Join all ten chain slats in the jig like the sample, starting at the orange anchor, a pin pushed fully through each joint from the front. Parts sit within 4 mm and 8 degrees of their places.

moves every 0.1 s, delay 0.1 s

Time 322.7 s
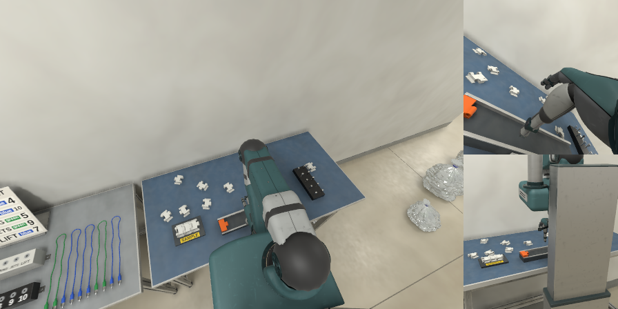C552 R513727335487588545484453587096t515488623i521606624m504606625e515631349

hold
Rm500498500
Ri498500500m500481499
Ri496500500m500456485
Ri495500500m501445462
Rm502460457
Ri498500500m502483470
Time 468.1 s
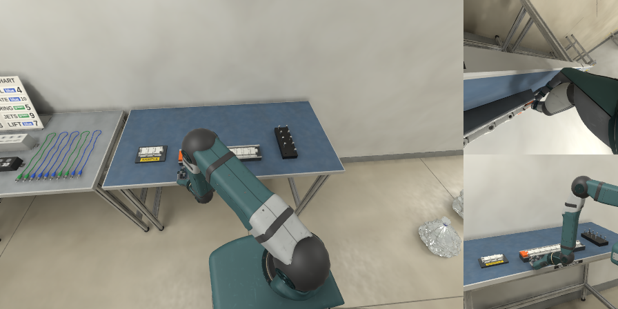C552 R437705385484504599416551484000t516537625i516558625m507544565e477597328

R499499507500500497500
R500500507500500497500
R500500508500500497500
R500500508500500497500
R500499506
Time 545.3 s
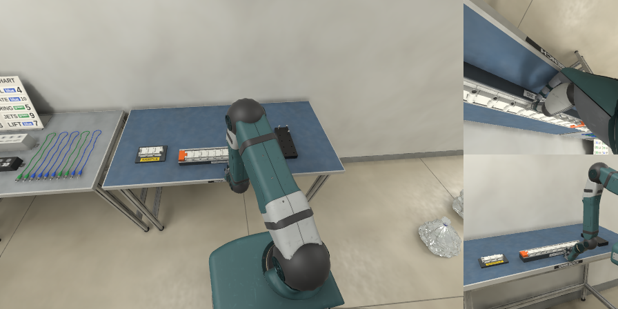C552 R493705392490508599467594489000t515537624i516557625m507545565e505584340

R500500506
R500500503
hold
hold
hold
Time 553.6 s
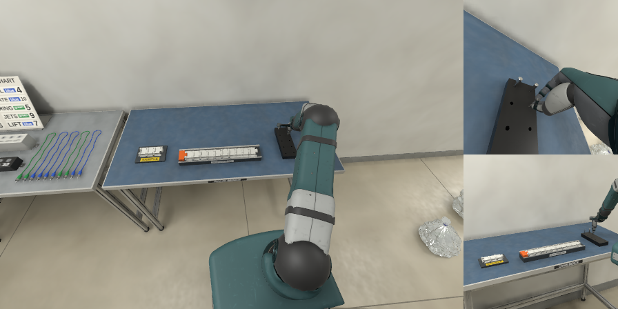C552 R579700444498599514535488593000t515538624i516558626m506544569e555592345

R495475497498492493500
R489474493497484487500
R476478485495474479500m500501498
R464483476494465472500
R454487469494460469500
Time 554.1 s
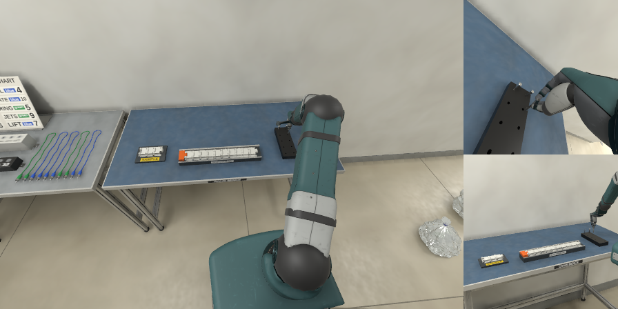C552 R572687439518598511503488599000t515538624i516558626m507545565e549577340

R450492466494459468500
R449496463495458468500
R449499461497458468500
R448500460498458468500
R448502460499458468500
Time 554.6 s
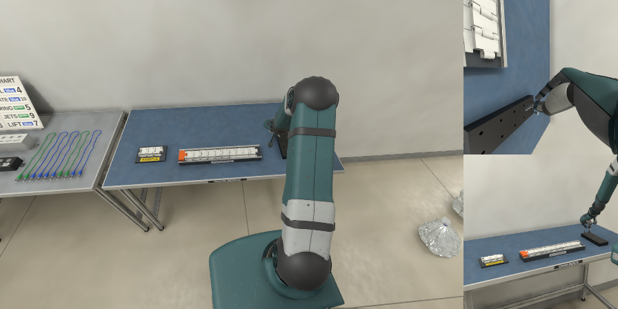C552 R548683421556575535434515573000t515538624i516558626m507545565e536563333

R450504460500458469500
R451506460502458468500
R453507460503458468500
R455508462505459469500
R458510464506460469500
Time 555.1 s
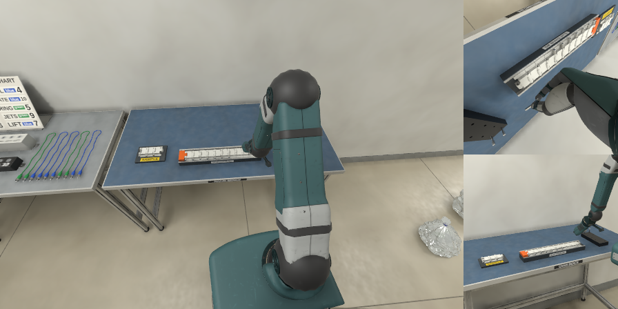C552 R523684402546541579422560515000t515538624i516558626m507545565e523560329

R462512467507461470500
R470513474507466473500
R478513481507472477500
R486512488506479482500
R492511493504485487500
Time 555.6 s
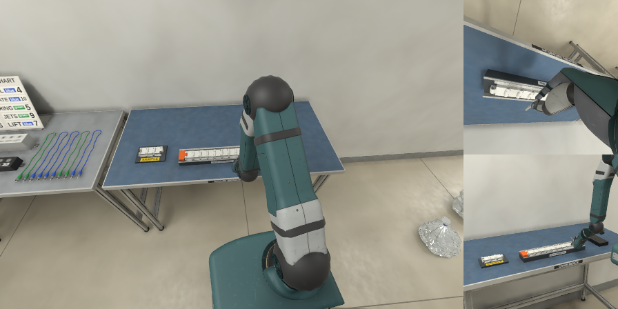C552 R505690388504516599461591486000t515538624i516558626m507545565e513566332

R497507497502492493500
R499502499
hold
hold
hold
hold
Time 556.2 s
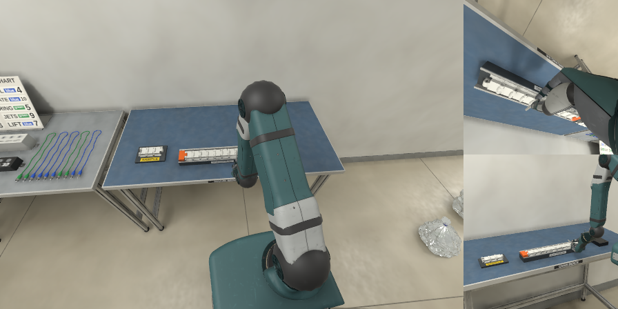C552 R503692387495514599470594486000t515538624i516558626m507545565e512568333

hold
R501505501499500499500
R501511501498499498500
R501518501
R500523501
R500523502
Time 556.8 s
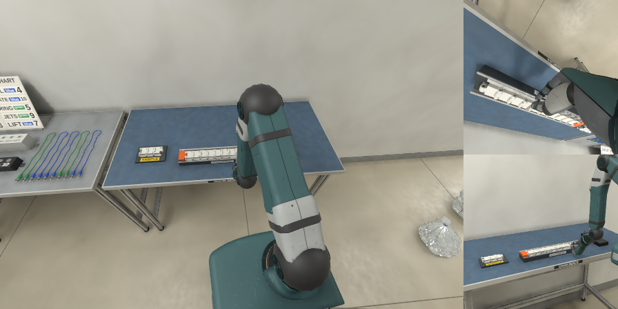C552 R503699388495515599472595484000t515538624i516558626m507545565e512574337

R500520503
R500513504
R499506505
R499501506500500500500
R500500506
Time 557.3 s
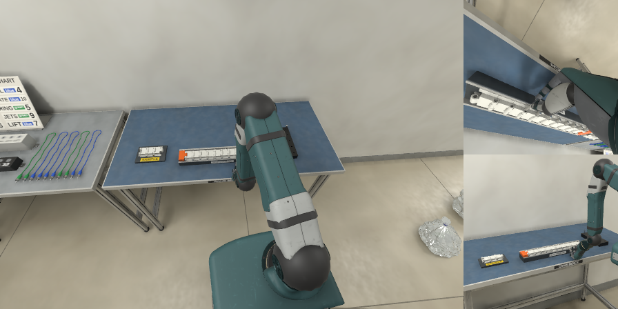C552 R503705390495515599472595484000t515538624i516558626m507545565e511580340

R500500507
R499500508500500499500
R499499508
R500499508
R500500506
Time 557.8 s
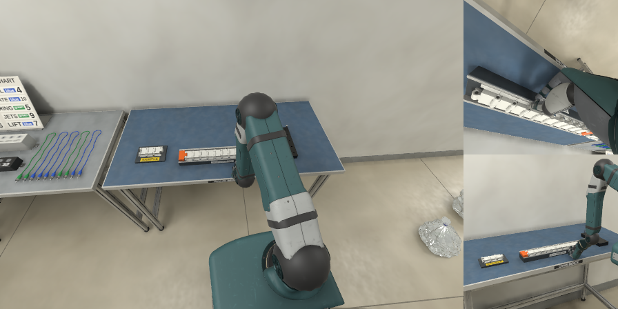C552 R503705394495515599473595484000t515538624i516558626m507545565e512580340

hold
hold
Rt501507498
hold
hold
Rt501504499i501496499
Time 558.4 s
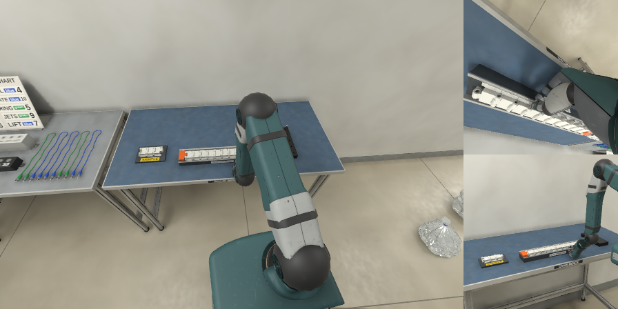C552 R503705395495515599473595484000t515538624i516558626m507545565e512580341

Rt500501500i500501500
Rt500498500i500502500
Rt500496500i499504500
Rt500496500i499504500
hold
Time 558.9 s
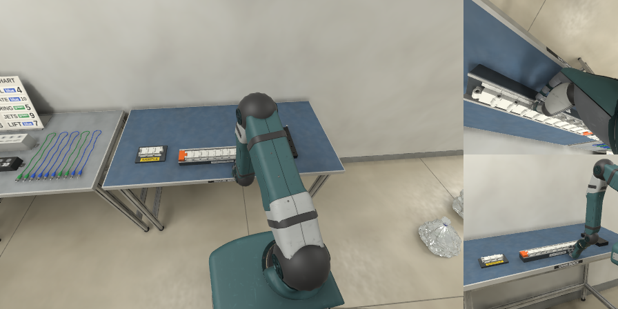C552 R503705395495515599473595484005t515534625i515562626m507545565e512580341

hold
Rt500498500i500500499m500500502
Ri500499500m500499506
Ri500499500m500499505
Rm500501504
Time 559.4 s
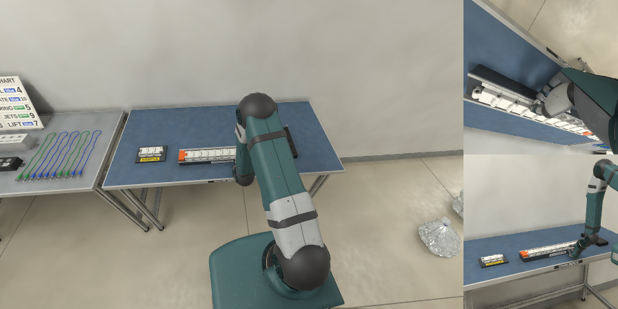C552 R503705395495515599473595484007t515531625i515563626m507544569e512580341

Rm500500502
Rm500500502
Rm499500502
R500500498
R500499495m500500502
R500499492
R501500491500499500500
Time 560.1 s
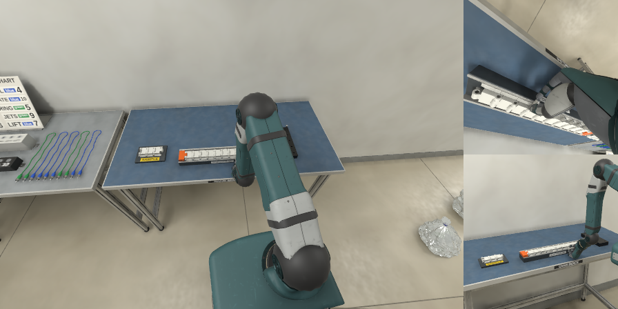C552 R503705394495515599473595484007t515531625i515562626m506544573e511580340

R502497493497499498500m500499501
R502490497491498495500
R502488501490498494500
R502493503494499497500
R501498506499500499500
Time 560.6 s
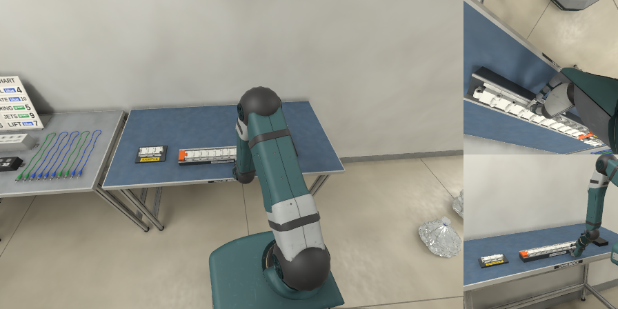C552 R504702391493526596479594474006t515531625i515562626m506543574e513573337

R500499508502501501500
R499499508503501501500
R499499508
R499499509501500500500
R500499509
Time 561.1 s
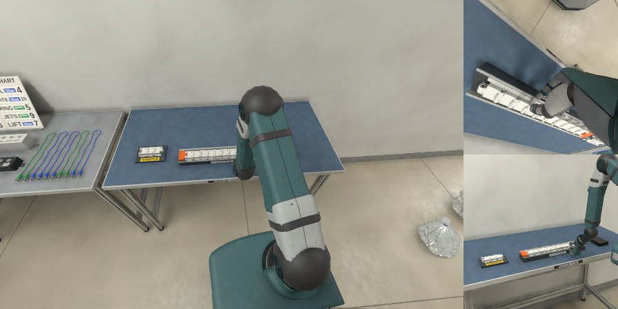C552 R503701395494523597479595476006t515531625i515562626m506543574e513574337

R500499507
R500499504
hold
R500500501
hold
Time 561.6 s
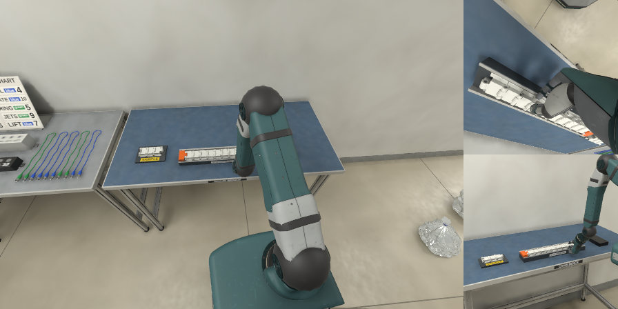C552 R503701398494523597479595476006t515531625i515562626m506543574e513574337

hold
hold
hold
R501491494t500492500i500509500
R502482489500502502500i500510499
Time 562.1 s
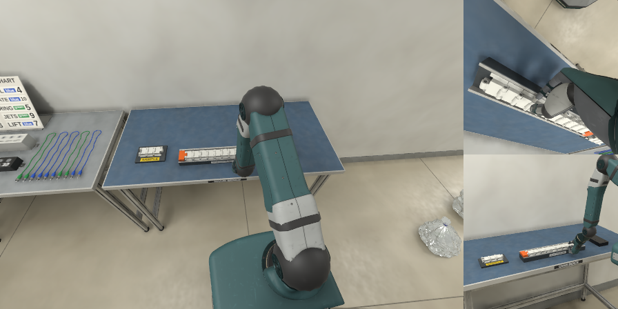C552 R503700398494523597479595476007t515531625i515562626m506543574e514572337

R505474494498512510500i500507500
R510470506496524519500
R519474520494534526500
R526480529494539529500i500499500
R531485535494542530500
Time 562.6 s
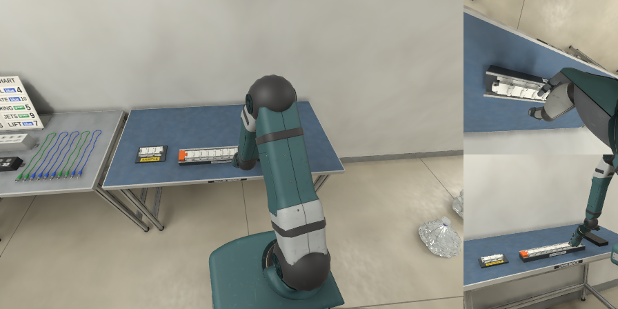C552 R509689399518529594450585483019t515524625i515571626m506543574e517563330

R534488538495543531500
R536491539496543531500
R538493539498542531500
R539494540499543531500
R540496540499542531500
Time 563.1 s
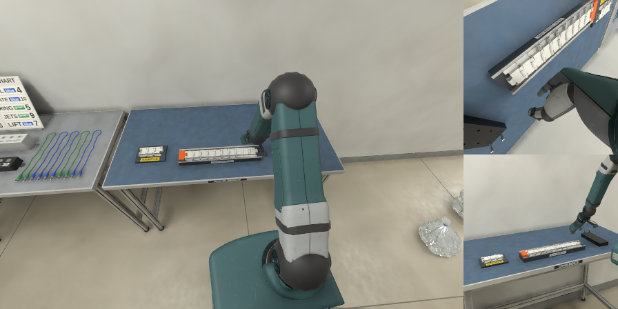C552 R530683419556562555417540540019t515523625i515571626m506543574e529564333

R541498540501542531500
R542500539502542531500
R542503538503542531500
R541505537504542532500
R540509534505540531500
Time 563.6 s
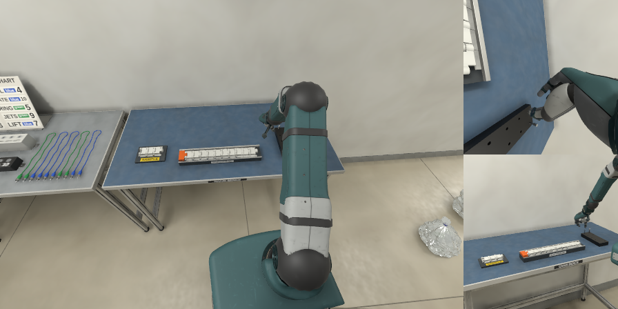C552 R552685438538591516460500592019t515523625i515571626m506543574e541577341

R538512531506539530500
R531515525507535527500
R523516518506529523500
R515516510505521517500
R508514505504515512500
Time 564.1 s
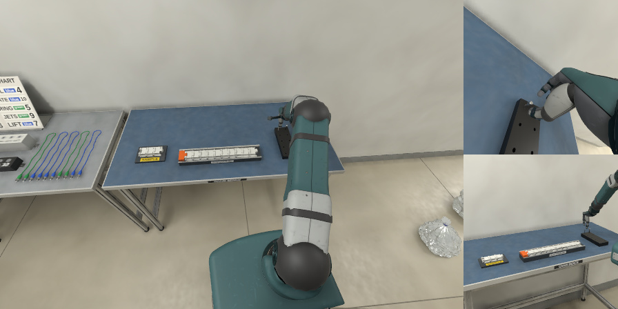C552 R566692452498599513526488596019t515523625i515571626m506543574e549592347

R504508502503508506500
R502503500
R500501499500500500500
hold
R500500500
